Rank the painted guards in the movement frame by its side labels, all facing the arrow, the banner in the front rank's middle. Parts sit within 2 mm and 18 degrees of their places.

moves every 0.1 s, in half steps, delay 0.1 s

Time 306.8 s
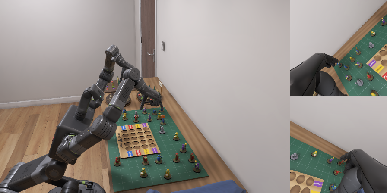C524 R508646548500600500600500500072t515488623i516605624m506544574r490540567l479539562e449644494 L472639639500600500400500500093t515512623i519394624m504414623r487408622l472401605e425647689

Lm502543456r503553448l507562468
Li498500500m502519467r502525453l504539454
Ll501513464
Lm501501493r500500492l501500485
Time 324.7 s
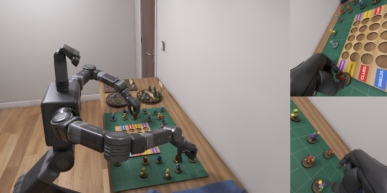C524 R548695498500600500585500553023t515520624i515573625m506544574r490541566l479539559e472627433 L479695616503600506417499556005t515467624i515439625m506456570r490459562l478460556e397635674

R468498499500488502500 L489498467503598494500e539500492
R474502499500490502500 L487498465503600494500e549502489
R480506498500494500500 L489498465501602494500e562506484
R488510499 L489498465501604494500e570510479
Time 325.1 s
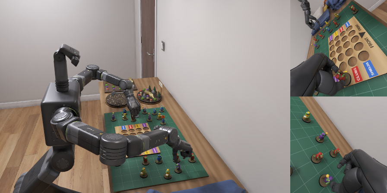C524 R541695498500600500580500560023t515520624i515573625m506544574r490541566l479539559e469628429 L478695608512599503477499597005t515467624i515439625m506456570r490459562l478460556e407636672

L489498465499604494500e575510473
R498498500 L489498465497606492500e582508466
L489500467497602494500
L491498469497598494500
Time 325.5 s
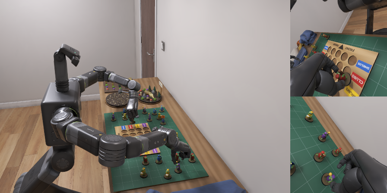C524 R540696498500600500580500560023t515520624i515573625m506544574r490541566l479539559e469628429 L476695601515599492545500589005t515467624i515439625m506456570r490459562l478460556e422638666

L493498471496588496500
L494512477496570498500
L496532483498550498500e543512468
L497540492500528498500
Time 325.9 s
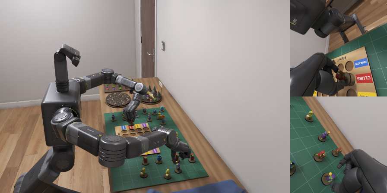C524 R540696498500600500580500560023t515520624i515573625m506544574r490541566l479539559e468628429 L475695596511598483583500556005t515467624i515439625m506456570r490459562l478460556e432640660

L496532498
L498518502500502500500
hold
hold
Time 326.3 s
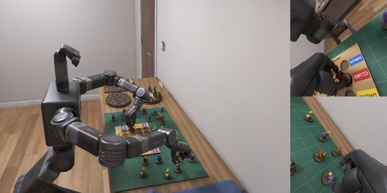C524 R540696498500600500580500560023t515520624i515573625m506544574r490541566l479539559e468628429 L475702595509598482589500545005t515467624i515439625m506456570r490459562l478460556e435642658

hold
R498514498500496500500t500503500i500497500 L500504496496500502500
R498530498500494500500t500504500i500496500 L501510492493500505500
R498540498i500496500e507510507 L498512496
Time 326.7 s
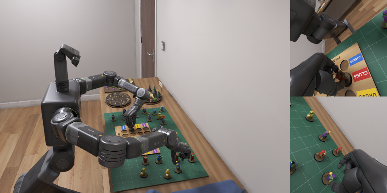C524 R540698498500600500579500561022t515521624i515572625m506544574r490541566l479539559e469629429 L475703594509598480589501545005t515467624i515439625m506456570r490459562l478460556e435642658

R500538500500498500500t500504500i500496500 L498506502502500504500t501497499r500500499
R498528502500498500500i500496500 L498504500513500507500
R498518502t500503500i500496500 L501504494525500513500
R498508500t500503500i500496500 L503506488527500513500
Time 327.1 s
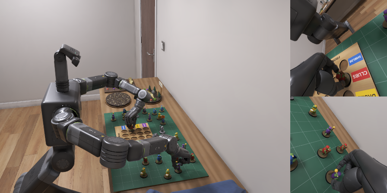C524 R540705498500600500578500563014t515526624i516567625m506544574r490541566l479539559e470631430 L475705594503599487589504545005t515468624i516440625m506456570r490459562l478460556e439643654

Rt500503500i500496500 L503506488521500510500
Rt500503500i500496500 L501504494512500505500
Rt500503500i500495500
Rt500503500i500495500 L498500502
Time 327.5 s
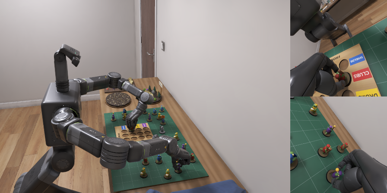C524 R541706498500600500578500563010t515529624i516563625m506544574r490541566l479539559e470631430 L476705593498600496589504546005t516468624i516439625m506456570r490459562l478460556e444643650

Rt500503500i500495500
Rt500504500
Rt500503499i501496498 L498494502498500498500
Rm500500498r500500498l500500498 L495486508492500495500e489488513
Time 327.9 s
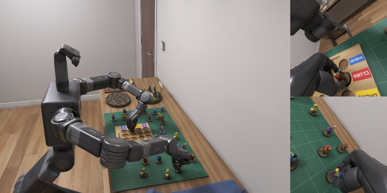C524 R541706498500600500578500563006t515531625i516560626m506544574r490541566l479539559e470631430 L476705593498600496589504546005t516468624i516439625m506456570r490459562l478460556e444643650

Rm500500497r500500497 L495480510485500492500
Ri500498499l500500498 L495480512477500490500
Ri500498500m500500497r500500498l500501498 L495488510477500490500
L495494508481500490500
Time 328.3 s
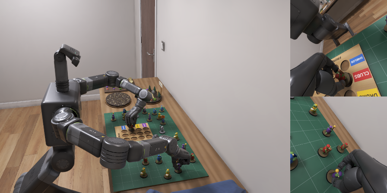C524 R540706498500600500578500563007t515530624i516560625m506544571r490540563l479539557e470631430 L475702594504599484589504545005t516468624i515439625m506456570r490459562l478460556e438642655

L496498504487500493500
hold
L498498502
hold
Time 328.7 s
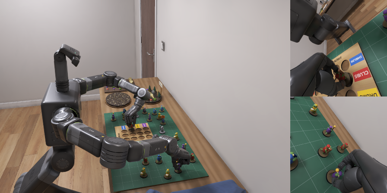C524 R541706498500600500578500563007t515530624i516560625m506544570r490540562l478540556e470631430 L475702594507597478589503545005t516468624i515439625m506456570r490459562l478460556e436643657

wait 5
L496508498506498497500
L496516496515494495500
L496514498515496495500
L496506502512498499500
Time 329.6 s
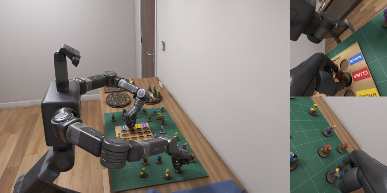C524 R541706498500600500578500563007t515530624i516560625m506544570r490540562l478540556e470631430 L475704594509598484588499547005t516468624i515439625m506456570r490459562l478460556e436643657

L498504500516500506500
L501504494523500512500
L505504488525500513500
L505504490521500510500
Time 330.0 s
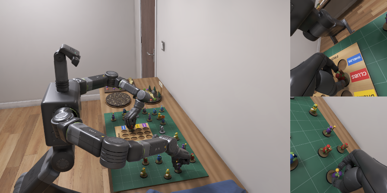C524 R541706498500600500578500563007t515530624i516560625m506544570r490540562l478540556e470631430 L475705594505600496588498547005t515467624i515439625m506456570r490459562l478460556e442642652

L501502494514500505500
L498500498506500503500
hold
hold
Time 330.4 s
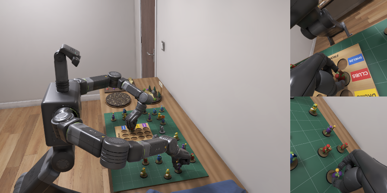C524 R541706498500600500578500563007t515530624i516560625m506544570r490540562l478540556e470631430 L476706593501600504588497547005t515467624i515439625m506456570r490459562l478460556e444642650

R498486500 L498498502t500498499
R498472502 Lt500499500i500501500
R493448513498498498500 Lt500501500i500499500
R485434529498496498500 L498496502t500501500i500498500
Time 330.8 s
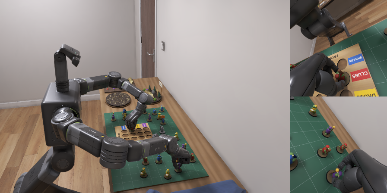C524 R541704497500600500578500563007t515530624i516560625m506544570r490540562l478540556e469631429 L476706593501600504588498547005t515468624i515439625m506456570r490459562l478460556e444642650

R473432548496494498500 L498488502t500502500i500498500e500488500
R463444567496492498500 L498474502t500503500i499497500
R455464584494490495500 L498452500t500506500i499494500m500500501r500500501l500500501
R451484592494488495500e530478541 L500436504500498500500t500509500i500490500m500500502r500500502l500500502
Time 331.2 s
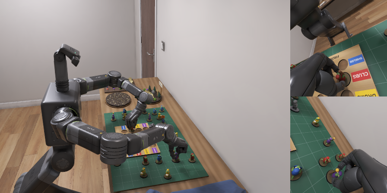C524 R535691507502600498575500566006t515530624i516560625m506544570r490540562l478540556e471625432 L476703593501600504588498547010t515470624i515436625m506456570r490459562l478460556e444639650

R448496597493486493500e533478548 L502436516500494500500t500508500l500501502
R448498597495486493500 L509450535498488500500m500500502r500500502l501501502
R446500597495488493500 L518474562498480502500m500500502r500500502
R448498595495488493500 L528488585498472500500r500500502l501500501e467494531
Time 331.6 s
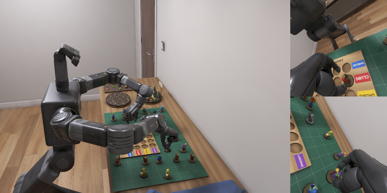C524 R527690523506600494569500572006t515530624i516560625m506544570r490540562l478540556e476622439 L477693596501600503587498550022t515478624i515427626m506456572r490460564l478461558e442635652

R448498595495488493500 L533498608498464500500m500500502l500500501e463496532
R448496595495486493500 L538498620498460500500e463498530
R446496595495486493500 L540498627498458500500e472502523
R446502593495488493500 L540500627500458500500e482504514
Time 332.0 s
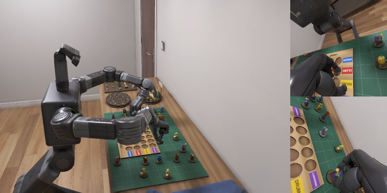C524 R516690544511599491562500578006t515530624i516560625m506544570r490540562l478540556e484621456 L484692619500600501571499571023t515479624i515427626m506456574r490460566l479461559e433635659

R453506586497488494500 L540498627500458500500e489504507
R458518574497490494500 L540500623500458498500e502506498
R468538555498492496500 L537504614500460498500e511508491
R476552536 L532508598500466498500
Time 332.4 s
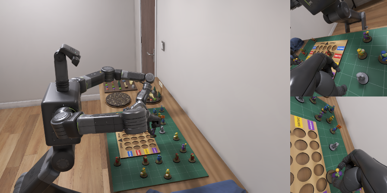C524 R508692559516598489557500583006t515530624i516560625m506544570r490540562l478540556e488621468 L491692641499600500551500586023t515479624i515427626m506456574r490460566l478461560e432636660

R488550517500498500500 L525514573500474500500
R496530504 L517516548502482498500
R498512498 L508512523
Rt501503499i500497499r500501499
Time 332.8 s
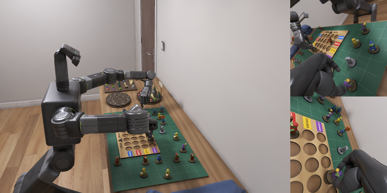C524 R506701565517598488555500584006t515530624i516560625m506544570r490540562l478540556e490627475 L497696658500600499532501595023t515479624i515427626m506456574r490460566l478461560e437638657

hold
R498498498 L498496496500500500500
hold
hold
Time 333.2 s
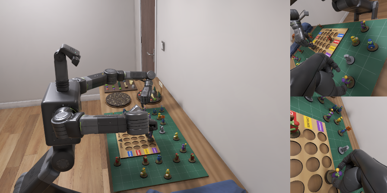C524 R505702565517598489555500584006t516530624i516560625m506544570r490541561l478540556e490627475 L497696658500600500532500595023t515479624i515427626m506456574r490460566l478461560e437638656

hold
hold
R500498496 L501496494
hold
hold
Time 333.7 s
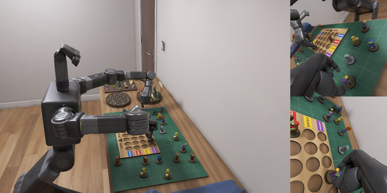C524 R506702564517598489555500584006t516530624i516560625m506544570r490541561l478540556e490627474 L497696658500600500532500595023t515479624i515427626m506456574r490460566l478461560e437638656

hold
R498506498500500496500 L498514498t500498500i499502500
R498512498 L498530496t500495500i499505500
R496512498502500498500e501506506 L498542496i500505500
R496506500504500502500 L498538498t500496500i500506500
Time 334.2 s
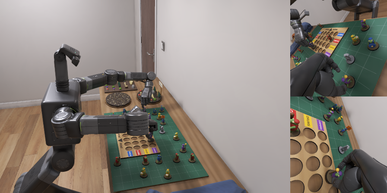C524 R506703564518598489555499584006t516530624i516560625m506544570r490541561l478540556e490628475 L497699658500600500532500595021t515478624i515428626m506456574r490460566l478461560e438640656

R498504496509500513500 L498530498t500497500i500506500
R505502492516500522500 L498516498t500497500i500506500
R509504489516500524500 L498506498t500497500i501506500
R509504491514500520500 Lt500496500i501506500
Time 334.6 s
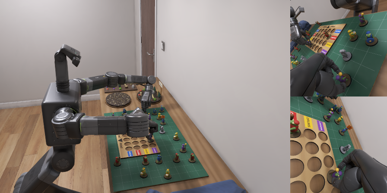C524 R506705564511599494555499584006t516530624i516560625m506544570r490541561l478540556e490629472 L497705658500600500532500595013t515473624i515435626m506456574r490460566l478461560e439644655

R505502494 L498498498t500496500i501506500
R502500496504500504500 Lt500496500i501506500
Lt500499500i500503499
Lt500497499i500505498m500501498r500500499l500500499
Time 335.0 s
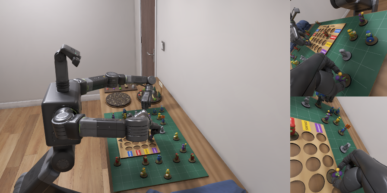C524 R507705563502600500555499584006t516531624i516560625m506544570r490541561l478540556e489631468 L497706658500600500532500595007t515470624i516441626m506456574r490460566l478461560e439644655

Li500504498m500501497r500500497l500500498
Lt501494499i501505499l501500497
Rt499502500i500498500 L498496496t501495499m500500497r500500497
Rt500501500i500499500 L498486496e504488496
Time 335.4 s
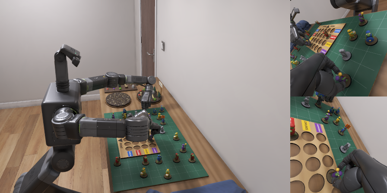C524 R507705563502600500555499584006t516530624i516560625m506544570r490541561l478540556e489631468 L497706658500600500532500595006t515470624i516442626m506457571r490460563l479461557e439644655

Rt500499500i500501500 L498472496
Rt500499500 L498448484500502498500
R496498498t500498500i500502500 L497432468500504498500
R496486500t500497500i499503500 L498424443499508494500
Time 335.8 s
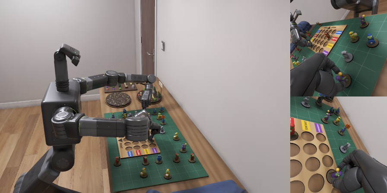C524 R507705563502600500555499584008t516529624i516561625m506544570r490541561l478540556e489631468 L497699656501600500533500594006t516470624i516442626m506456570r490460562l479461556e437639657

R498472496500502500500t500494500i499508500m500500501r500500501l500500501 L498428421497510494500t499496499m500500499r500499499l500499499
R502450484500510500500t500492500i500511500m500500502r500500502l500500502 L496452401495512491500e478478516
R505436468500522500500i500510500m500499503l500499502 L497478389495512489500e491490509
R510442443502540500500t499497500m500499503r500500502l501499502 L496496381495514489500e494498503
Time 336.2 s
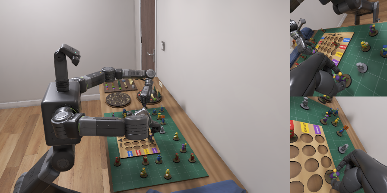C524 R507699562502600500558499581019t516523624i515569625m506544571r490541563l478540557e488626465 L498688640506600498539500592006t515470624i516442626m507456569r490459561l479460556e432634660

R514462419500556500500m500500502r500500502 L498498381495514489500e502504496
R518484399500570502500m500500502 L498498383493514489500e513506491
R521494390500576502500r500499501l500500501 L497500385493514489500e517506488
R524498384500582502500m500500501r500499501 L497516393493514491500e524512482
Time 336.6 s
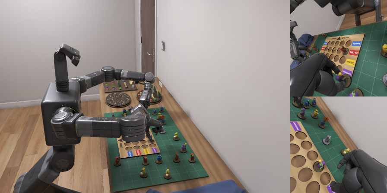C524 R510693549501600500581499558022t515521624i515573625m506543573r490541565l479539559e485624457 L498688620512599494547499588006t515470624i516442626m507456569r490459561l479460556e433635660

R522498384500582500500t500499500 L497532405495512491500t501495499
R519504393500576500500e483502464 L499550432495508493500
R516514405500566502500e486504475 L499558452496506496500
R513518427498552502500e492510481 L498550476
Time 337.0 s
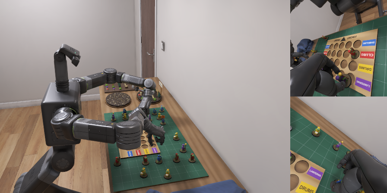C524 R515693524501600501600499503023t515520624i515573625m506543574r490540566l479539560e481625446 L498695601516598489554500584006t515470624i516442626m507456569r490459561l479460556e438640656

R509520451498536500500e497512492 L497532492
R505514474498518500500
L498502502
R498498498
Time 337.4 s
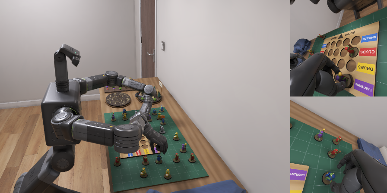C524 R517697516500600500598500482023t515520624i515573625m506543574r490540566l479539560e480627445 L498702599517598489555500584006t515470624i516442626m507456569r490459561l479460556e438642655

R496498500500500500500
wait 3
L498498500
R498498502 L498498502
hold
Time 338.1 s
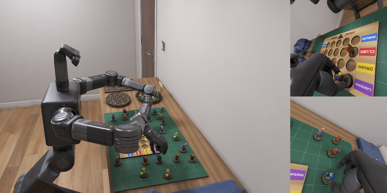C524 R516697516500600500598500481023t515520624i515573625m506543574r490540566l479539560e480627445 L498701599517598489555500584006t515470624i516442626m507456569r490459561l479460556e438642655

R498498502
hold
hold
hold
R498512500500504500500t500504500i500495500 L498506498496498498500
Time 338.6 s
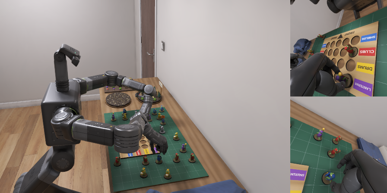C524 R516697516500600500598500481023t515520624i515573625m506543574r490540566l479539560e480627445 L498702599517598489555500584006t515470624i516442626m507456569r490459561l479460556e438642655

R500528498500508500500 L498512498494496499500
R498538498 L496512500
R498536500t500503501i500495500 L496506502502498504500
R498528500t500503501i500495500 L500502498509500513500
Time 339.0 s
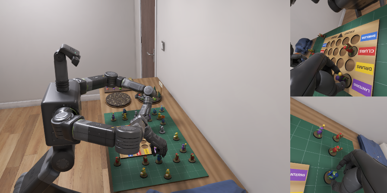C524 R516703516500600500598500478017t515524624i516568625m506543574r490540566l479539560e481630447 L497704599517598487553502585006t515470624i516442626m507456569r490459561l479460556e438643655

R498518500t500503500i500495500 L507504495516500524500
Rt500505500i500495500 L509504491516500524500
Rt500506500i500495500 L509504491514500520500
Ri500495500 L502502496509500511500
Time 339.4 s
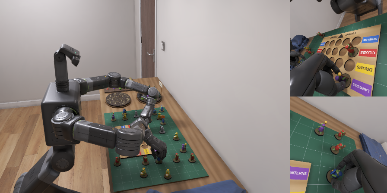C524 R517706516500600500598500478009t515529625i516562626m506543574r490540566l479539560e482632447 L499705598502600496553502585006t515470624i516442626m507456569r490459561l479460556e445643648

Rt500505500i500494500 L500500498
R498498500t500505500i501494500 L498500500500500500500
Rt500504499i501496499
Rt500505498m500500498r500500498l500500498
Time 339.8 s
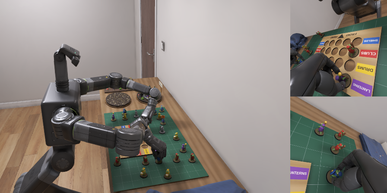C524 R516706516500600500598500478005t515531625i516559626m506543574r490540566l479539560e482632447 L499705598500600498553502585006t515470624i516442626m507456569r490459561l479460556e446643647

R498492500t500504498m500500497r500500497 Lt501498499i500502499
R498480500l501500497 Lt500501500i500501500
R496460502500494500500m500500497r500501498l501501498 Li500499500
R487440507498484500500e491464489 Lt500502500i500498500
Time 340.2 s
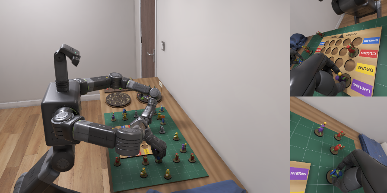C524 R516702516500600500598500479005t515532624i516559626m506544571r490540563l479539557e481630446 L499705598500600498553502585008t515471624i516441626m507456569r490459561l479460556e446643647

R474438516496466500500e487460485 L498492500t500502500i500497500
R461448524496446500500e482468476 L498480500t500503500i500497500
R451470531494428499500e481482470 L500460504t500508500i499489500m500500502r500500502l500500501e502478502
R442486536492414499500e479490470 L501440510500502500500t500510500i499487499r500501503l500501502e502468502
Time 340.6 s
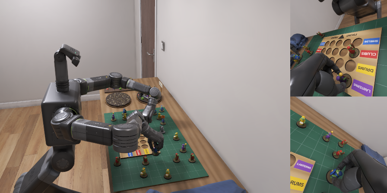C524 R510693520501600497599500512005t515532624i516559626m506544570r490541562l479540556e478624442 L499702598500600498553502585013t515475624i516437626m507456569r490459561l479460556e446641648

R438496538492406497500e481492474 L502432518500504500500t500506500i499490499m500501503l500501503e500466502
R434500540492402497500e482494476 L505436529500506500500t500501500m500500502r500500502e502470500
R436498542494404495500e487490485 L506452539502508500500i500499500m500500503r500500502l500500502
R436498540495404493500e491488489 L509476547502510500500
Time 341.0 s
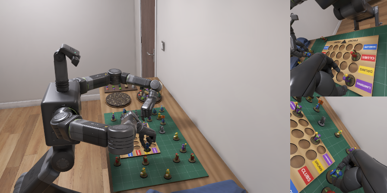C524 R498693528506600493572500569005t515532624i516559626m506544570r490541562l479540556e475622438 L500690603500600498556501583023t515480624i515427625m507457573r490459565l478461559e446635648

R434498540497402494500e494480499 L509492551502512500500
R434498540497402494500 L511498551500512500500
R436498538499404492500 L509498549500510500500
R438500536501408492500 L509500547502510500500
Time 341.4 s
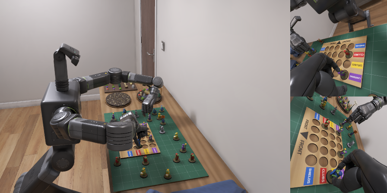C524 R486692535515599497515500599005t515532624i516559626m506544570r490541562l479540556e475618439 L502689613500600498562502578023t515480624i515427625m507457574r490460566l478461559e447634647

R442500534501414494500 L509498547502510500500
R447498531501420494500t501504499m500500499r500500499 L509498549502510500500
R453508527503430494500 L509504549502510498500
R466532521502446496500 L510518543502510498500
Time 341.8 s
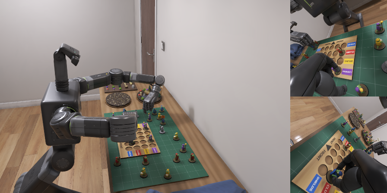C524 R476693542518598507462500593005t515532624i516559626m506544569r490541562l479540556e478616445 L504690623500600499567501574023t515480624i515427625m507457574r490460566l478461559e449635644

R475550512502464498500 L508528537502508500500
R487546505502482498500 L505530527502506500500
R494528499 L502522516502504500500
Re503500508
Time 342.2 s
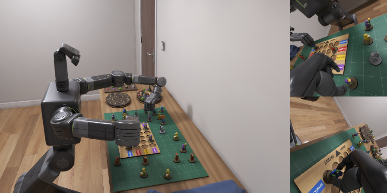C524 R473701544518598511447500585005t515532624i516559626m506544569r490541561l479540556e481623448 L506695629500600500571500571023t515480624i515427625m507457574r490460566l478461559e451638641

R498502500500500500500 Le502500498
hold
L498494500
hold
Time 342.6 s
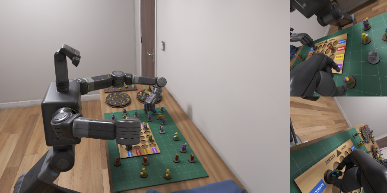C524 R473702544518598511447500585005t515532624i516559626m506544569r490541561l479540556e482622449 L506695629500600500571500571023t515480624i515427625m507457574r490460566l478461559e451638641

R498498498
hold
R498496498
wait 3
R500506496504500500500 L498514500t500495500i500504500
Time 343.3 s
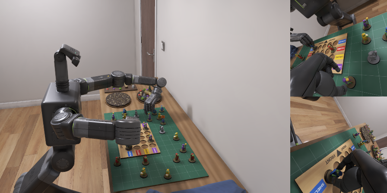C524 R473702544518598511447500585005t515532624i516559626m506544569r490541561l479540556e481622449 L506696629500600500571500571023t515480624i515427625m507457574r490460566l478461559e451638641

R498512496510502501500 L498530500500502498500
R497512494508502503500 L498540498t500495500i500505500
R492506495501500506500 L500538498t500496500i500505500
R500504500492500515500 L498530500t500496500i500505500
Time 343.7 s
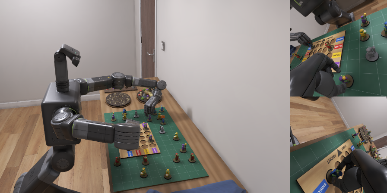C524 R472704543516597515448495585005t515532624i516560626m506544569r490541561l479540556e481625446 L506702629500600500571500570016t515475624i515431625m507457574r490460566l478461559e452640641

R506506505486500523500 L498520500500500500500t500496500i500505500
R509506507485500525500 Lt500496500i500505500
R508504505488500521500 Lt499496500i500505500
R504502502t501501500i500495498 Lt499496500i500505500
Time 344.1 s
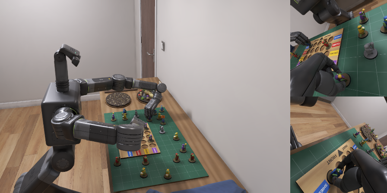C524 R473705544501600506449495586004t515533624i516561626m506544569r490541561l479540556e483629450 L506706629500600500572500570007t515469624i515438626m507457574r490460566l478461559e452643639

R500502500498500504500 Lt500496500i501505500
Lt500498500
Lt501496499i501504499m500500499r500500499l501500499
L498498500m500500497r500500498l501500498
